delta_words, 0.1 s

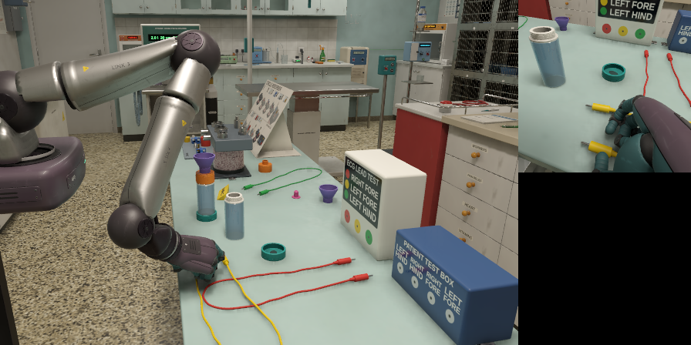R -131 479 808, -12 84 52, 97 0 22, 14, tips 17 27 106, 17 67 108, 7 44 74, -10 40 66, -22 39 59. Base. Camera 486, 0 31 95, 100 0 0

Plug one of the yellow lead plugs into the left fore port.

R down 7 away 1 open 1t500499500i500500500m500500500r500500501l500500500 B500500500
